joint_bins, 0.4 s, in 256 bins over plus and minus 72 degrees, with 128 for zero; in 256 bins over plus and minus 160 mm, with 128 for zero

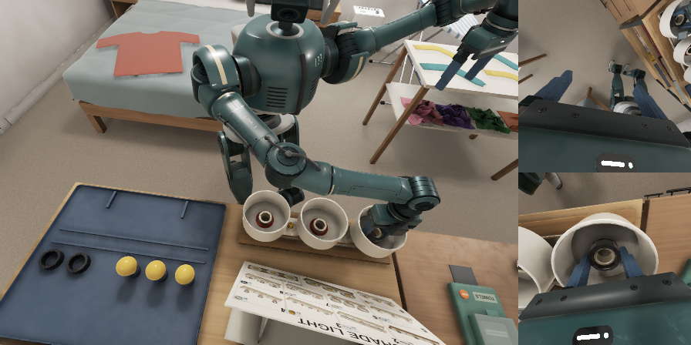R joints 84 -8 -86 48 -99 90 -97, 539 66 92, 1 -2 -100, 46 89 -1, 52. L joints 149 62 -112 101 -57 115 -139, 351 332 401, 0 0 -100, 0 -100 0, 110. Torso joints 431. Base. Camera 609 -397 736, -50 31 -81, 45 89 7

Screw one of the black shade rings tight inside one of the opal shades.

127 129 130 130 126 128 214 114 128 128 128 128 128 128 128 255 128 128 128 128
